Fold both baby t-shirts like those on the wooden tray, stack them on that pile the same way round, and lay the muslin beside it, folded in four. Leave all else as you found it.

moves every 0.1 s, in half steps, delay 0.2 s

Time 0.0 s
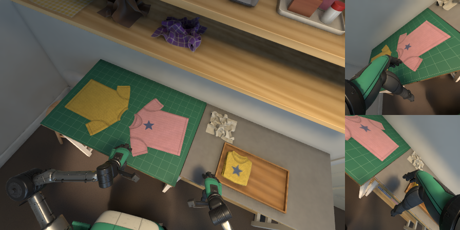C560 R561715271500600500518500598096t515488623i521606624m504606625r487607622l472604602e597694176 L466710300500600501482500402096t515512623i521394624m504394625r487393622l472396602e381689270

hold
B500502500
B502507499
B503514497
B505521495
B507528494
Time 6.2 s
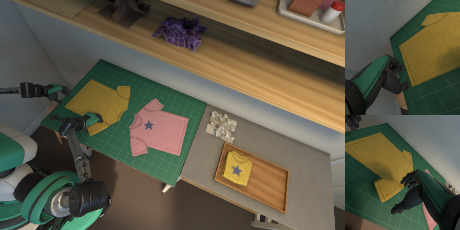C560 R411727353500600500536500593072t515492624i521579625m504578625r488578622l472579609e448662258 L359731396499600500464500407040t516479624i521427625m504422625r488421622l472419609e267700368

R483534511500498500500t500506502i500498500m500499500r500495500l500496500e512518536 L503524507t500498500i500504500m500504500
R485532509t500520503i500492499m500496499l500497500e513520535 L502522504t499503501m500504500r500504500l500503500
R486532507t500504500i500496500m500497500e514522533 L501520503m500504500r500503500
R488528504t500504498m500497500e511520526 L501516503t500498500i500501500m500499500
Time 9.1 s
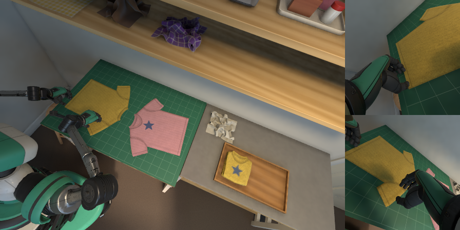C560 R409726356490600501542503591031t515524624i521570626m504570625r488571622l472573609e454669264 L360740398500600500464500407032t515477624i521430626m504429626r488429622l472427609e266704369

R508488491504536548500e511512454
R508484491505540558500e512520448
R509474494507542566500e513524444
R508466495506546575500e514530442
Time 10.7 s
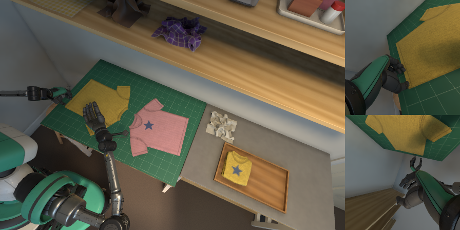C560 R425685362480441578441571538031t515523624i521570626m504570625r488571622l472573609e465707233 L360740398500600500464500407032t515477624i521430626m504429626r488429622l472427609e266704369

R470532547454486633500
R450548551446484627500e510540576
R435554548440486618500e507530581
R432562542434490610500e504514579
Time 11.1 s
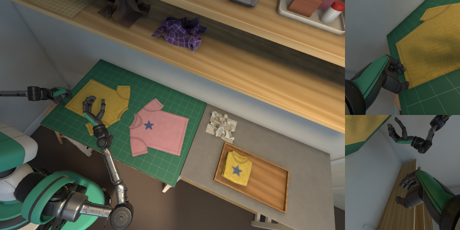C560 R424690372523472593403495522031t515523624i521570626m504570625r488571622l472573609e469722243 L360740398500600500464500407032t515477624i521430626m504429626r488429622l472427609e266704369

R440558533431498598500e501492572
R454556523430510586500e501478565
R469552511428520575500e499468557
R483550501430528564500e497462548
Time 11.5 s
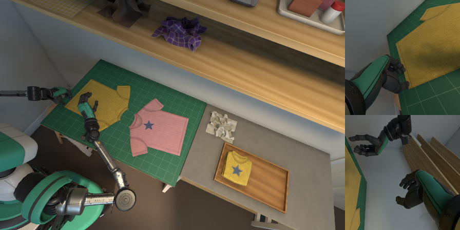C560 R411705380516536592429440536031t515523624i521570626m504570625r488571622l472573609e470725260 L360740398500600500464500407032t515477624i521430626m504429626r488429622l472427609e266704369

R490542489436534554500e495458540
R495538478441538543500e495454533
R499534468446538536500e493456529
R501530465450540529500e494456524
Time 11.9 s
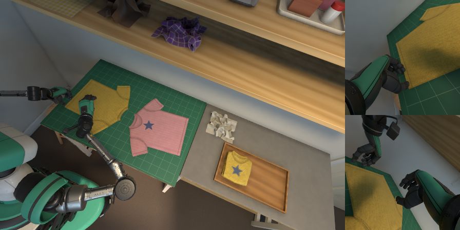C560 R406718379506579561469444577031t515523624i521570626m504570625r488571622l472573609e469717271 L360740398500600500464500407032t515477624i521430626m504429626r488429622l472427609e266704369

R503526462455540521500e492458523
R506516458460538514500e490456520
R507514457465534510500e491462513
R507508459470532506500e493466510
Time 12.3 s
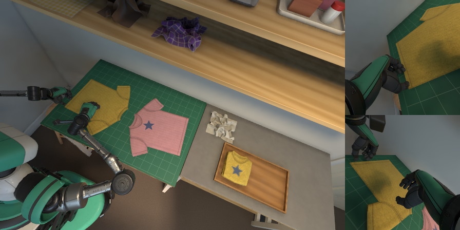C560 R407725370501596528504472596031t515523624i521570626m504570625r488571622l472573609e468708276 L360740398500600500464500407032t515477624i521430626m504429626r488429622l472427609e266704369

R507508464473528504500e493472510
R507504471480524501500e491474511
R506500476484520499500e494476506
R506498480488514500500
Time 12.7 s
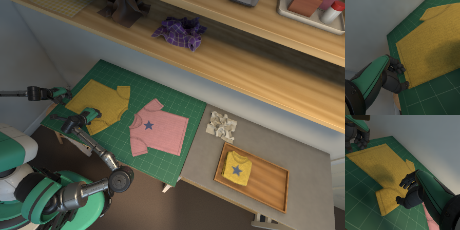C560 R408727361499600508526493596031t515523624i521570626m504570625r488571622l472573609e466701278 L360740398500600500464500407032t515477624i521430626m504429626r488429622l472427609e266704369

R504500486493510500500
R502500494496504499500
hold
hold
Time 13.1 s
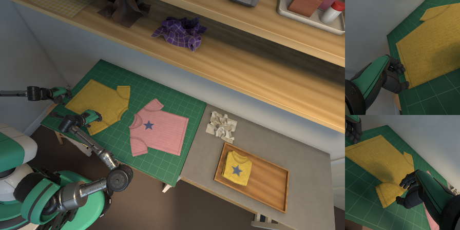C560 R409727357500600501536500593031t515523624i521570626m504570625r488571622l472573609e465698279 L360740398500600500464500407032t515477624i521430626m504429626r488429622l472427609e266704369

hold
hold
R498506499 L500502500
R496514499503500499500 L500504500501500498500
R494520501 L501506498
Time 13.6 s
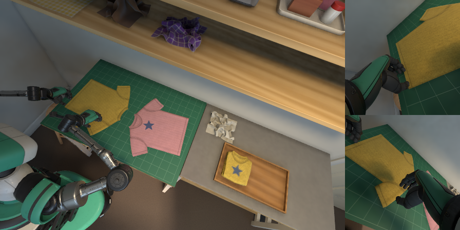C560 R409727357500600500535500593031t515523624i521570626m504570625r488571622l472573609e465698279 L360740398500600500464500407032t515477624i521430626m504429626r488429622l472427609e266704369

R493524500503500499500 L501508498
R494528498503500499500 L501508498
R494530498503502499500 L501508498503500499500
R496530499503502499500 L501508498
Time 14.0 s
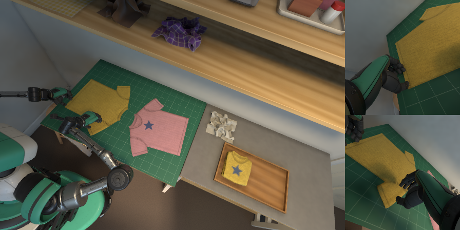C560 R408732357501600502535498594031t515523624i521570626m504570625r488571622l472573609e465699280 L360742398500600500464500407032t515477624i521430626m504429626r488429622l472427609e266704369

R494532501 L498510499
R496532499e503508499 L500510500501500498500
R496530499e500504500 L501510498e498498499
R498528499501500498500 L501508498503500499500
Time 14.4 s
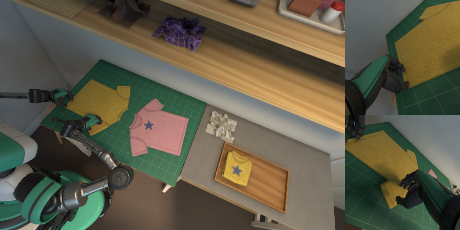C560 R407739357501600503536497593031t515523624i521570626m504570625r488571622l472573609e466702280 L360744398501600502464502407032t515477624i521430626m504429626r488429622l472427609e266705369

R498524499 L501506498
R498522499 L499508497
R499518502 L500504500
L500502500
